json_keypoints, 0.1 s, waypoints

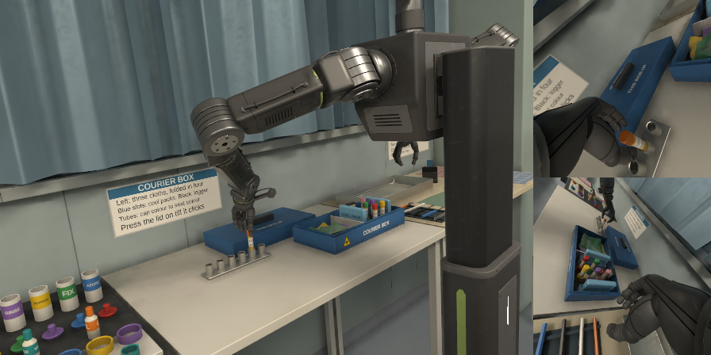R 301 -398 205, 0 1 -100, 70 72 0, 32, tips 13 17 105, 18 62 105, 4 62 105, -11 62 102, -23 63 92. L 470 233 94, 1 0 -100, -87 50 -1, 33, tips 12 -17 104, 18 -62 106, 3 -62 105, -10 -63 102, -23 -64 92. Base. Camera -464 921 473, 76 -63 -19, -65 -75 -10
{"right": {"points": [301.7, -398.3, 325.0, 283.3, -416.4, 205.0, 319.6, -378.9, 205.1], "thumb": [12.7, 16.8, 104.5], "index": [17.7, 61.6, 105.2], "middle": [3.5, 61.6, 105.3], "ring": [-10.8, 62.2, 102.4], "little": [-23.4, 63.2, 91.6]}, "left": {"points": [469.3, 233.1, 214.2, 447.5, 245.8, 94.0, 493.4, 219.5, 94.5], "thumb": [12.2, -16.6, 104.3], "index": [17.8, -61.8, 105.8], "middle": [3.4, -62.4, 105.4], "ring": [-10.4, -63.1, 101.9], "little": [-22.8, -64.2, 92.1]}, "base": [0.0, 0.0, 0.000]}

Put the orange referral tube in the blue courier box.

{"right": {"points": [301.4, -398.3, 325.1, 283.2, -416.7, 205.0, 319.3, -378.8, 205.1], "thumb": [12.6, 17.1, 104.5], "index": [17.7, 61.8, 105.2], "middle": [3.6, 61.5, 105.4], "little": [-23.4, 63.3, 91.6]}, "left": {"points": [469.1, 232.9, 213.3, 447.4, 245.8, 93.0, 493.4, 219.3, 93.6], "thumb": [12.4, -17.0, 104.3], "index": [17.8, -61.1, 105.8], "middle": [3.4, -62.4, 105.3], "ring": [-10.3, -62.8, 101.9], "little": [-22.8, -64.3, 92.1]}, "base": [0.0, -0.9, 0.000]}
